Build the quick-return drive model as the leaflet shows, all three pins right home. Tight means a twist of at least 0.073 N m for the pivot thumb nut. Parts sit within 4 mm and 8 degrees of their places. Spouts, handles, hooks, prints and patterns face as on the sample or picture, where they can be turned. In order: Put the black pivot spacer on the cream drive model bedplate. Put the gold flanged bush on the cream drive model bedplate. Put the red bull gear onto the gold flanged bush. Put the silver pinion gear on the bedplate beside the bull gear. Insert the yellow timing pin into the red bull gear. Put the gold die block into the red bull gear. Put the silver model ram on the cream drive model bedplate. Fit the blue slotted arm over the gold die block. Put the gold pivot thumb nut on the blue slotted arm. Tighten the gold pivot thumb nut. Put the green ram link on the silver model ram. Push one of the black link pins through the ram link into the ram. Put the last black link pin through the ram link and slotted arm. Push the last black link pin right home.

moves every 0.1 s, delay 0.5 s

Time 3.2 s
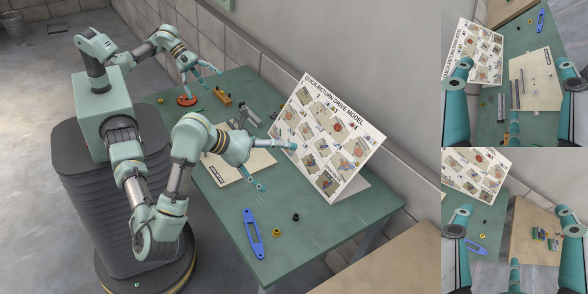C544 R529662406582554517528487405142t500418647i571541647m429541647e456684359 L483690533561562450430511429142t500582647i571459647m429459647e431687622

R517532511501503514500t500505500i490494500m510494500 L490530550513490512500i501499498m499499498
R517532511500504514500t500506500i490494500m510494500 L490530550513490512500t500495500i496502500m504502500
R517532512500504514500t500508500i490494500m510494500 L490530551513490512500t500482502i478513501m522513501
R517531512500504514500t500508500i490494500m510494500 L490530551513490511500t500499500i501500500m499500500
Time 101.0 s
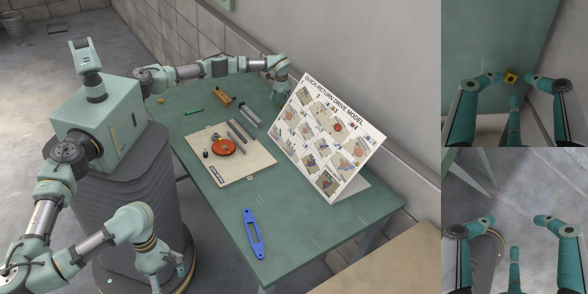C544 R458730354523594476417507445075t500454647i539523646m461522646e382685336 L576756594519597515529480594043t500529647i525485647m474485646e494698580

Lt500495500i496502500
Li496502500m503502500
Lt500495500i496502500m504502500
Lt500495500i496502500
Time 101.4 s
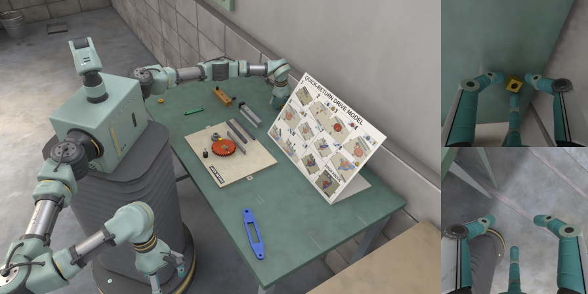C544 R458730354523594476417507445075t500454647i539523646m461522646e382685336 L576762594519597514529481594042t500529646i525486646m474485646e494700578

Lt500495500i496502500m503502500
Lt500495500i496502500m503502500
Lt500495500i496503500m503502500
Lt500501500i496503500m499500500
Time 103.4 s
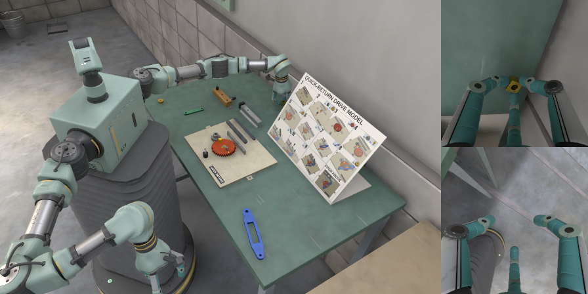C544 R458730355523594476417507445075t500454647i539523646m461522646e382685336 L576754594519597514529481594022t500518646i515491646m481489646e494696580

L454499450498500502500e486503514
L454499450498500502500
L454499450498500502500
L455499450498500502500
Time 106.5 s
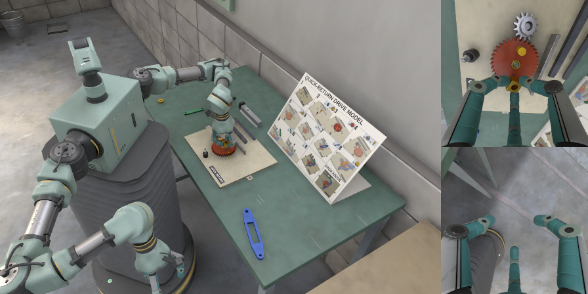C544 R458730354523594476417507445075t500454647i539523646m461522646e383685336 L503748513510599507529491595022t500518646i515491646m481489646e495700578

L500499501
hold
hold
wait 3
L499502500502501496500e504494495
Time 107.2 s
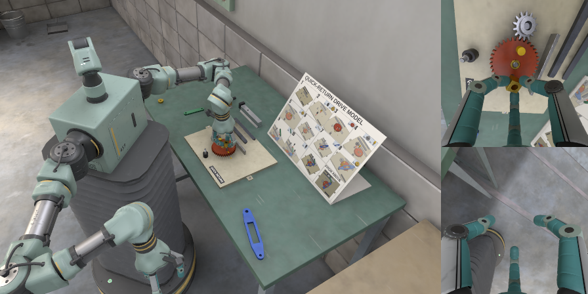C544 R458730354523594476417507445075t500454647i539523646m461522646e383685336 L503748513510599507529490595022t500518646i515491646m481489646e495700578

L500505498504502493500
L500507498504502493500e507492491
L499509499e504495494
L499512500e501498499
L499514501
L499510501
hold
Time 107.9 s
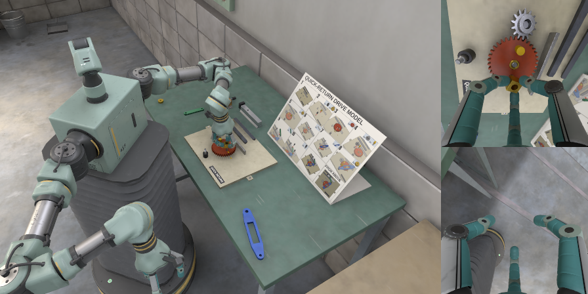C544 R458730354523594476417507445075t500454647i539523646m461522646e383685336 L503749513514599509530487595022t500518646i515491646m481489646e496699577

L499500501
hold
hold
Lt500496499i497502499m505505498
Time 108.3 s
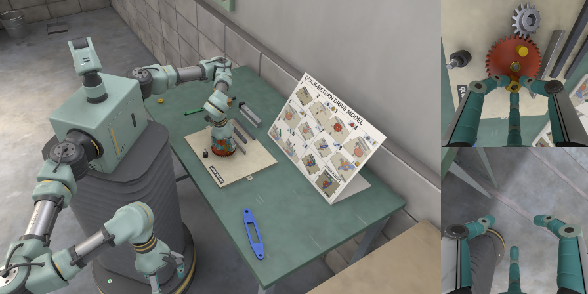C544 R458730354523594476417507445075t500454647i539523646m461522646e383685336 L503753512517598511530484594022t500518646i515491646m482489646e496698576

Lt500501500i499500500m501500500
Lt500502500i501499500m499499500
Lt500503500i502499500m498499500
Lt500503500i504498500m497498500
Lt500503500
Lt500503500i504498500
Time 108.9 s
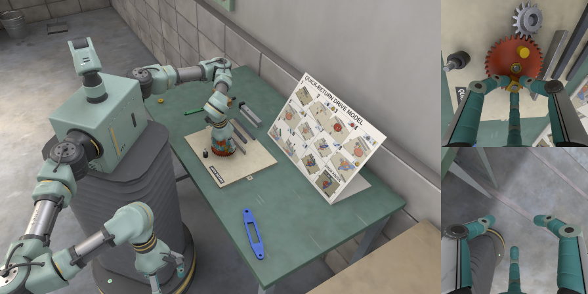C544 R458730354523594476417507445075t500454647i539523646m461522646e383685336 L503754512517598511530484594022t500518646i515491646m481489646e496699576

Lt500503500i503498500m500501500
Li503498500m500501500
Li502499500m500501500
Lt500501500m500499500
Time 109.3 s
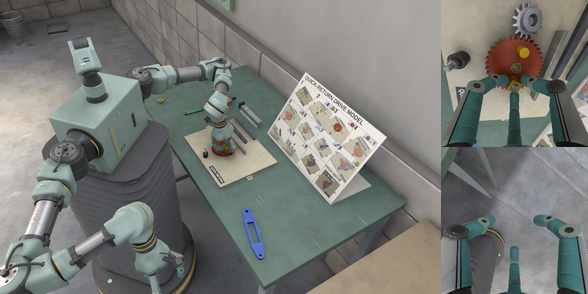C544 R458730354523594476417507445075t500454647i539523646m461522646e383685336 L503754512517598511530484594027t500521646i517490646m479488646e496699576

Lm500499500
hold
hold
L499486501
L499472501
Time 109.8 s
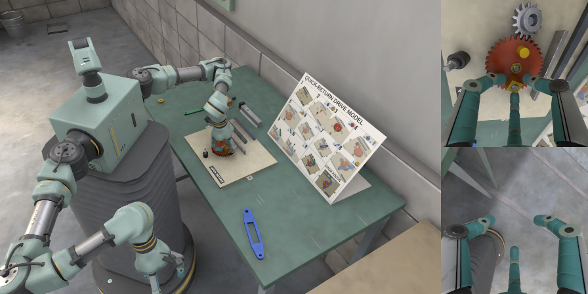C544 R458730354523594476417507445075t500454647i539523646m461522646e383685336 L503754512517598511530484594035t500526646i522487646m478487646e496699576

L501458504500502500500
L503454510499504499500t500505500i504498500m496498500
L509462524498508498500t500507500i506496500m494497500
L514475538498512497500i506497500
L520488550498516496500
L523495556499518496500
L525498559502518497500
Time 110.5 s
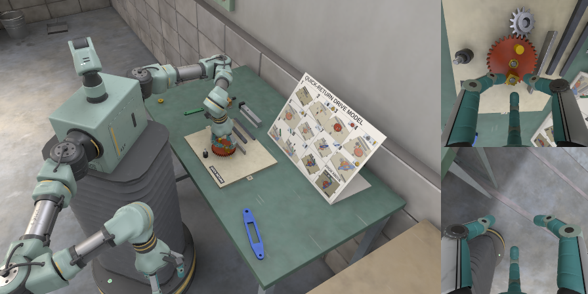C544 R458730354523594476417507445075t500454647i539523646m461522646e383685336 L503747513517598511531484594035t500526646i522487646m478487646e497694576

L525499559504518498500
L525499558506518499500
L524499556506518501500
L523499554505518504500
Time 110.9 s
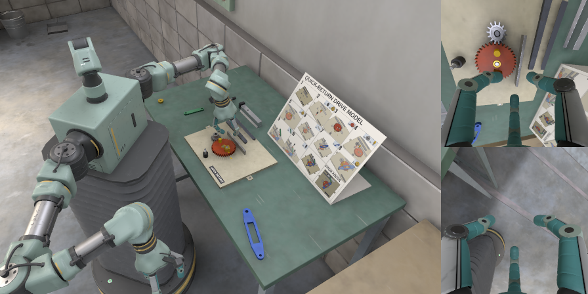C544 R458730354523594476417507445075t500454647i539523646m461522646e382685336 L508736523521598506543485589048t500533646i528484646m472484646e488687589

L522499553503517507500
L522498551501517511500
L521499547500516513500
L518504539500513512500
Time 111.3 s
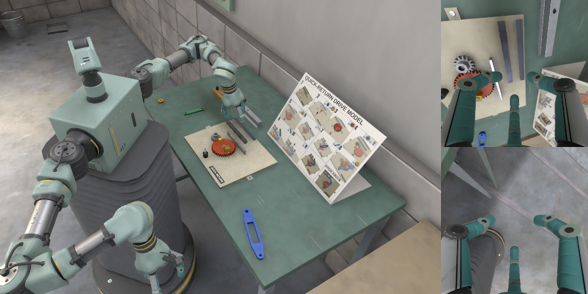C544 R458730354523594476417507445075t500454647i539523646m461522646e383685336 L518736544525597504561482577049t500533646i528484646m472484646e472686604

L513511530499510510500
L508520519500507507500
L504527510500504505500
L501530504500502503500
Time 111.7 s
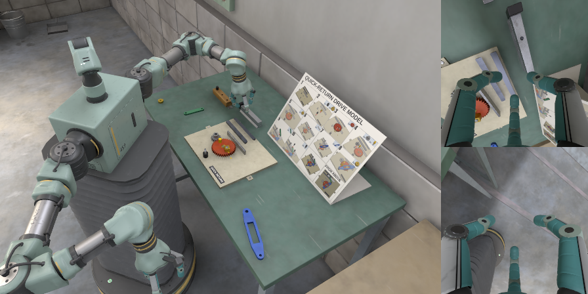C544 R458730354523594476417507445075t500454647i539523646m461522646e383685336 L526736563517598503577484562049t500533646i528484646m472484646e464684609

L499528501500500503500
L499519500
hold
hold
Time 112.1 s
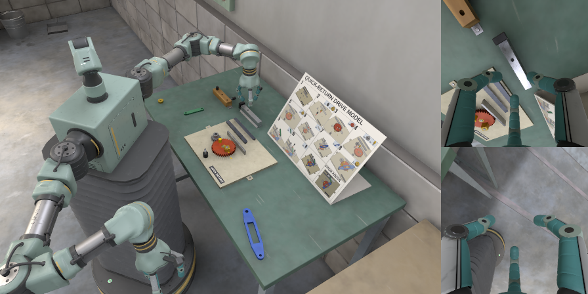C544 R458730354523594476417507445075t500454647i539523646m461522646e383685336 L532740575504600500586496551049t500533646i528484646m472484646e467685608

hold
hold
hold
hold
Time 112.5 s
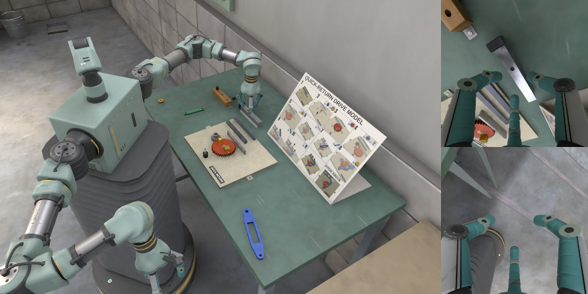C544 R458730354523594476417507445075t500454647i539523646m461522646e383685336 L532750576500600500587500550049t500533646i528484646m472484646e469688606

hold
hold
hold
hold
L498498499
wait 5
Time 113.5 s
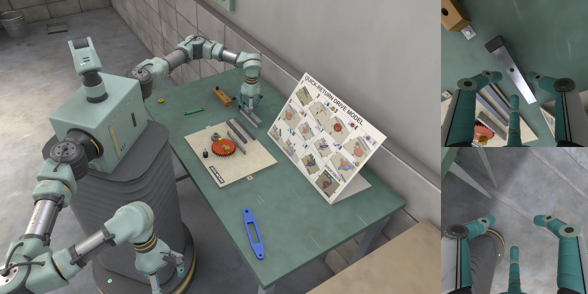C544 R458730354523594476417507445075t500454647i539523646m461522646e383685336 L532751576500600501587500550049t500533646i528484646m472484646e469688606

hold
L498508499499500500500
L498517499
L498523499
L498521500500501499500
L499514500
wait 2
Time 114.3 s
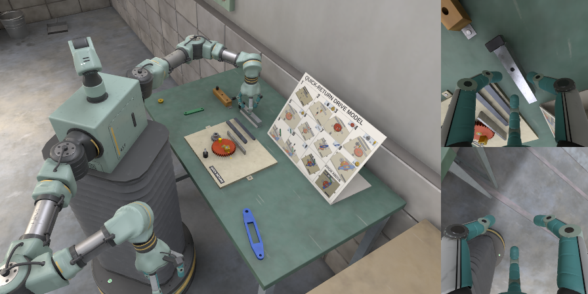C544 R458730354523594476417507445075t500454647i539523646m461522646e383685336 L532751576500600500587500550049t500533646i528484646m472484646e469688606

Lt500496500i497502500m503502500
Lt500489500i490506500m510506500
Lt500489500m510506500
Lt500495500i495502500m504502500
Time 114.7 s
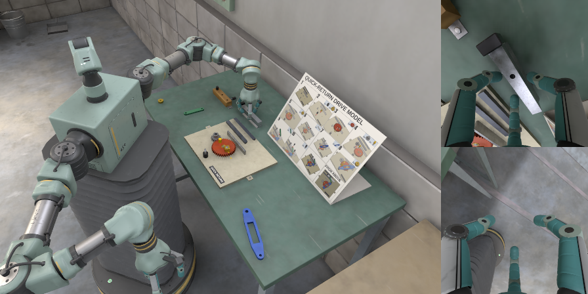C544 R458730354523594476417507445075t500454647i539523646m461522646e383685336 L532759575500600500587500549049t500533646i528484646m472484646e469690606

Lt500497498i495502497m505503497
Lt500490495i488507493m512507493
Lt500483492i481512488m520512488
Li484511491m517511490
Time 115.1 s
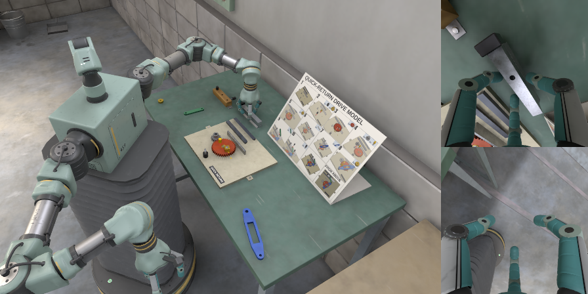C544 R458730354523594476417507445075t500454647i539523646m461522646e383685336 L532760575500600500587500549042t500529646i526485647m475486647e469690606

Lt500482492i487512493m513512492
Lt500481492i492512495m508512495
Lt500483493i488510493m512511493
Lm512511492
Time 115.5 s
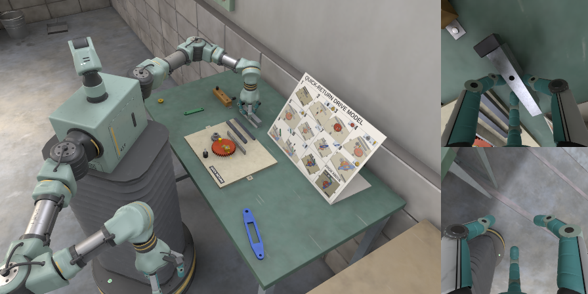C544 R458730354523594476417507445075t500454647i539523646m461522646e383685336 L532760575500600500587500549030t500524646i519488646m480488646e469690606

hold
hold
L499484500
L499469499
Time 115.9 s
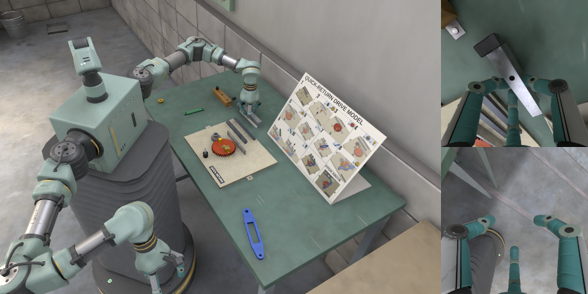C544 R458730354523594476417507445075t500454647i539523646m461522646e383685336 L532760575500600500587500549019t500523646i511490643m489490643e469690606

L499453497
L498445493t500482491i492510493e504486499
L500451481e512488494
L502463467m509511493e519491488
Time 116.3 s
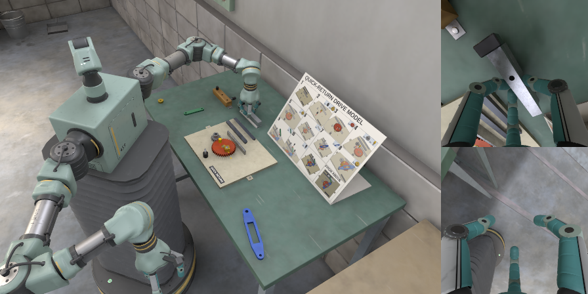C544 R458730354523594476417507445075t500454647i539523646m461522646e383685336 L532760575500600500587500549018t500523646i509490642m490490643e469690606

L504480451
L506490442
L506496437
L506497435
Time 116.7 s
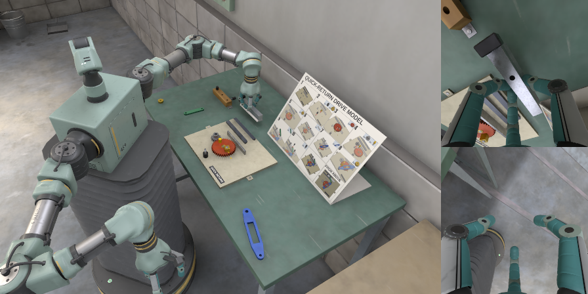C544 R458730355523594476417507445075t500454647i539523646m461522646e383685336 L532747575500600500587500549017t500523646i508490642m491490642e468687607

L505497435
L505497435499501499500
L505497436
L505498438
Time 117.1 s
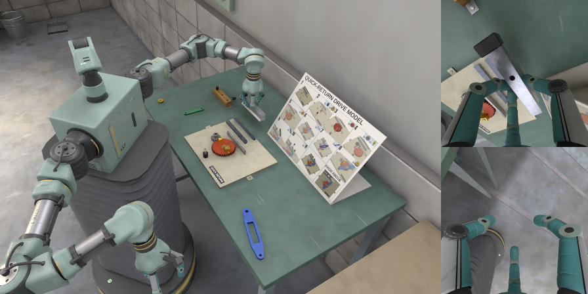C544 R458730355523594476417507445075t500454647i539523646m461522646e383685336 L533738560500600500587500549017t500523646i508490642m491490642e476685601

L505501445
L503505456
L502511471
L500517483
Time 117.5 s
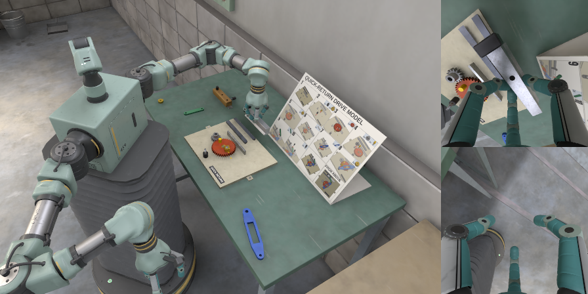C544 R458730354523594476417507445075t500454647i539523646m461522646e383685336 L535738540500600500587500549017t500523646i508490642m491490642e488686589

L500523493
L499526498
L499527500
L499524501
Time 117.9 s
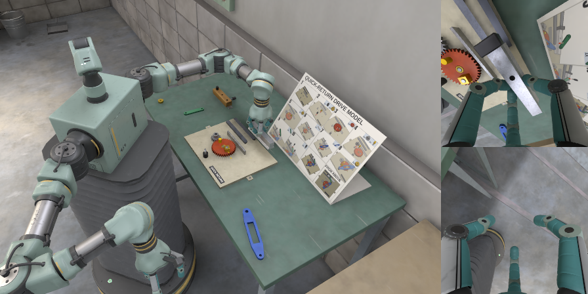C544 R458730354523594476417507445075t500454647i539523646m461522646e382685336 L538739517501600499588500548017t500523646i508490642m491490642e498688575

L499515500
hold
L499499500
hold
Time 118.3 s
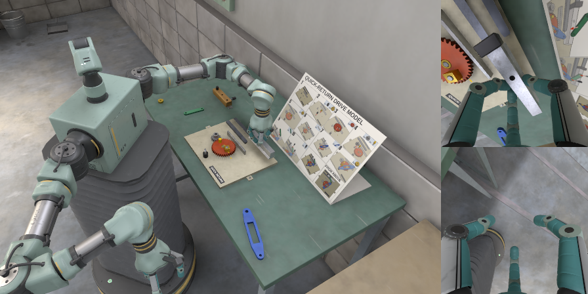C544 R458730354523594476417507445075t500454647i539523646m461522646e382685336 L538748512501600499588500548017t500523646i508490642m491490642e499693572

hold
hold
hold
hold
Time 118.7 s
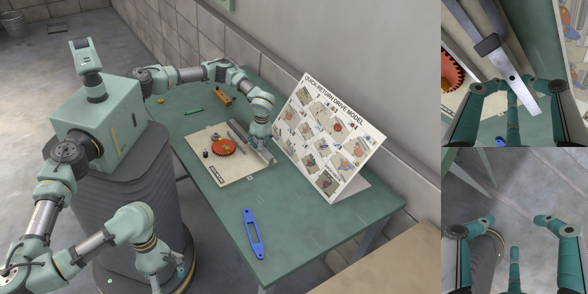C544 R458730354523594476417507445075t500454647i539523646m461522646e382685336 L538755512501600499588500548017t500523646i508490642m491490642e499697572

hold
L497499502501500498500
L496501503501501496500
L494502506
L494500508
L494498510
L493497512
L491497515
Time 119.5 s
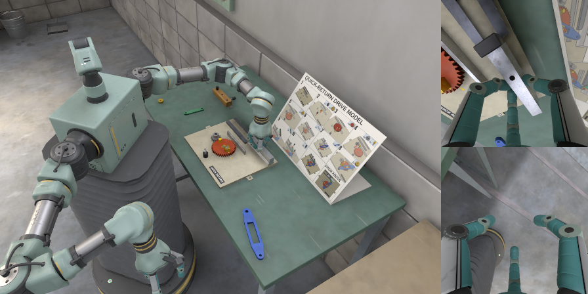C544 R458730354523594476417507445075t500454647i539523646m461522646e382685336 L538755512502600500588498548017t500523646i508490642m491490642e499697572

L490497517
L489497518
L489497519
L488497519
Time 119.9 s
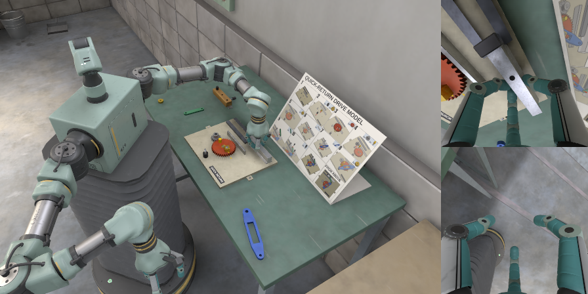C544 R458730354523594476417507445075t500454647i539523646m461522646e382685336 L536756515504600500588496547017t500523646i508490642m491490642e497697575

L488498519
L488498519
L488497518
L489497518
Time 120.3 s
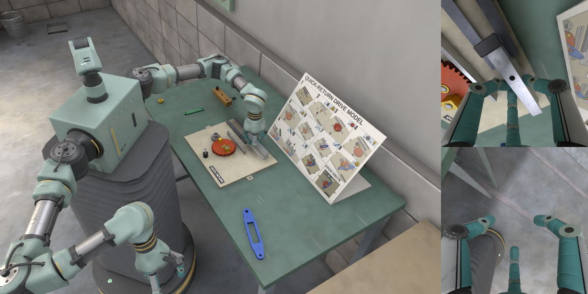C544 R458730354523594476417507445075t500454647i539523646m461522646e382685336 L533756521504600500588496547017t500523646i508490642m491490642e494697580

L490497517
L492497512
hold
hold
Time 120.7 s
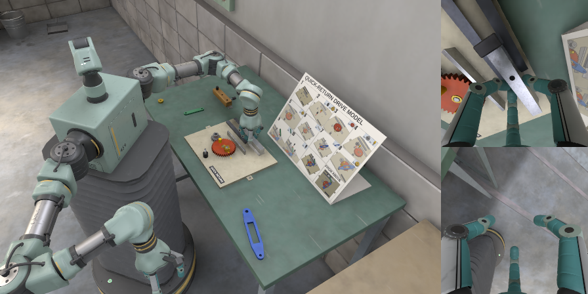C544 R458730354523594476417507445075t500454647i539523646m461522646e382685336 L529756528504600500588496547017t500523646i508490642m491490642e489696586

hold
L499499500t500487494i494507495m507508494
Lt500495498i498503498m503503498
L499498500t500501500i501500500m499500500
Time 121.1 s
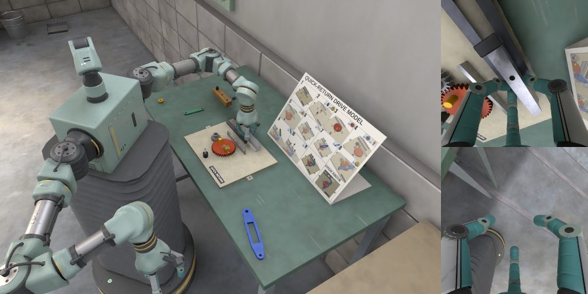C544 R458730354523594476417507445075t500454647i539523646m461522646e382685336 L527756533504600500588496547017t500523646i508490642m491490642e485695591

Lt500502500i502499500m498499500
Lt500503500i503499500m497499500
Lt500504500i503498500m496498500
Lt500505500i511497503m488497503
Lt500502500i513497504m486497504
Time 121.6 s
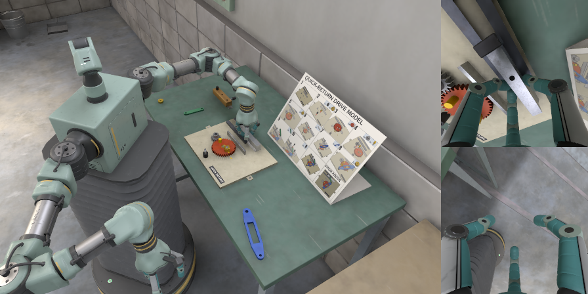C544 R458730354523594476417507445075t500454647i539523646m461522646e383685336 L526756533504600500588496547017t500523646i508490642m491490642e485695592

Lm489498503
Li507499502
Lm498500501
hold
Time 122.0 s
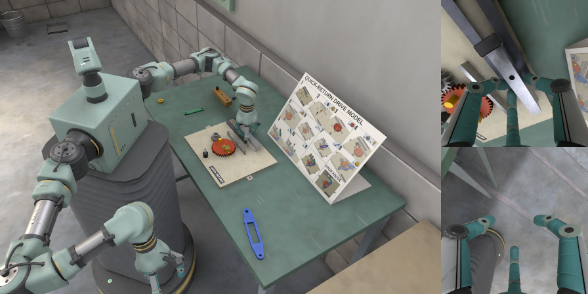C544 R458730354523594476417507445075t500454647i539523646m461522646e383685336 L527756533504600500588496547024t500527646i511488642m489488642e485695592

hold
Lm499500500
hold
L499499501
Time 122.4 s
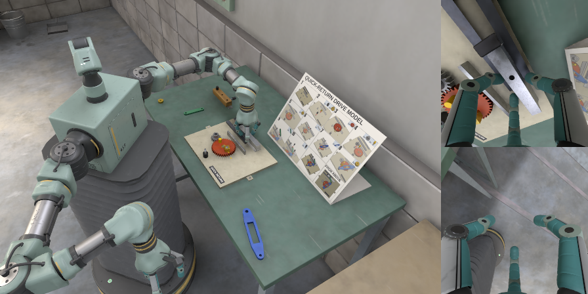C544 R458730354523594476417507445075t500454647i539523646m461522646e383685336 L527756533504600500588496547041t500529646i524485646m476485646e485695592

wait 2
L499485501
L499469500
L499452497
L498447492499500498500t500505500i505498500m496498500
L498455478498501495500t500513500i512494500m489494500
L497470463498503492500t500515500i514492500m487492500
L496485448497504489500
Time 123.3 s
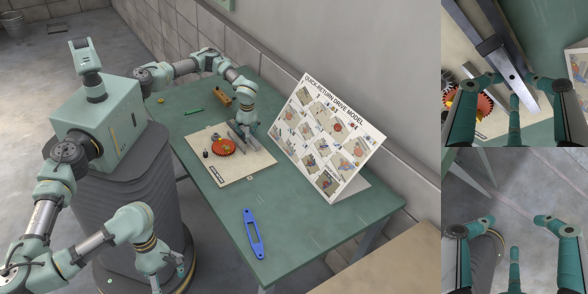C544 R458730354523594476417507445075t500454647i539523646m461522646e383685336 L526755533504600500588496547042t500529646i525485646m474485646e485695592

L497493438496505487500
L496498434495505487500t500502500
L496499433495505488500
L496499433495505490500
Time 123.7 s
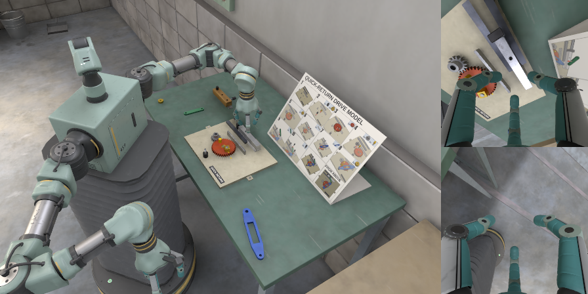C544 R458730354523594476417507445075t500454647i539523646m461522646e383685336 L526737528508600498588494547057t500537646i531482646m469482647e487688591

L496499434496505492500
L496499434496505495500
L497499434496505497500
L498499434496505499500
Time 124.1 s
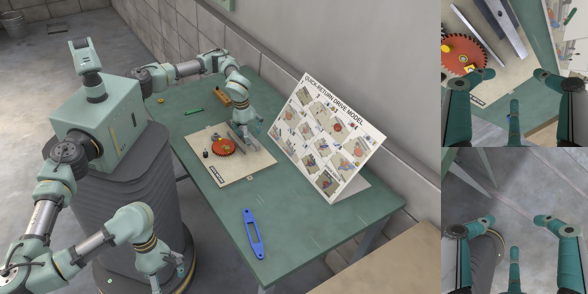C544 R458730354523594476417507445075t500454647i539523646m461522646e383685336 L526735507523597493589482542074t500545646i539477646m461477646e495690580

L498499434497506500500
L498499434498506502500
L497498434500505504500
L498498433502505506500
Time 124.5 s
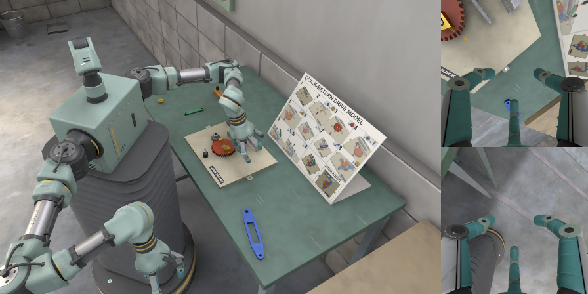C544 R458730354523594476417507445075t500454647i539523646m461522646e383685336 L525735482530594487589476538074t500545646i539477646m461477646e504692562

L498498433504505508500
L498498433507505509500
L498498435508505510500
L498500441508504510500
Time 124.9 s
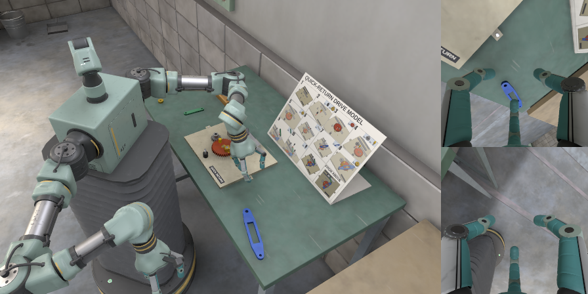C544 R458730354523594476417507445075t500454647i539523646m461522646e382685336 L524735458528594482592479533074t500545646i539477646m461477646e509693540

L499502449507504509500
L499508461506503507500
L500515473504502506500
L500526486503501504500
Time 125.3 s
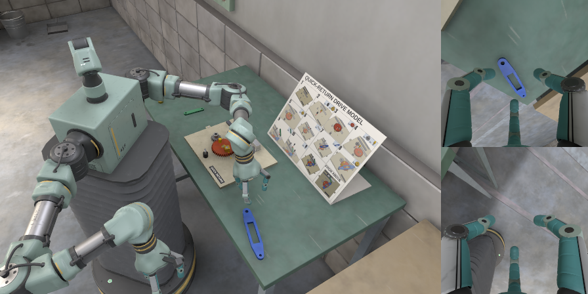C544 R458730354523594476417507445075t500454647i539523646m461522646e382685336 L523735434517598488596486526074t500545646i539477646m461477646e509690514

L500534494502500503500
L500537499502500502500
L500535501501500502500
L499526502
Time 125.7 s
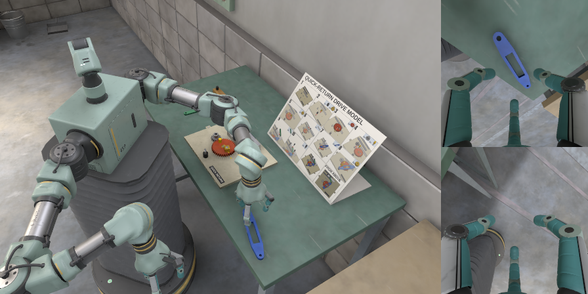C544 R458730354523594476417507445075t500454647i539523646m461522646e383685336 L523737416506600496598495520074t500545646i539477646m461477646e500684488

L498514502500500501500
hold
hold
hold
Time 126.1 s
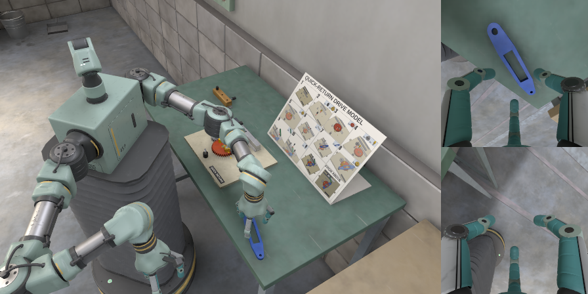C544 R458730354523594476417507445075t500454647i539523646m461522646e383685336 L523749413501600500598499519074t500545646i539477646m461477646e495690479

hold
hold
hold
hold
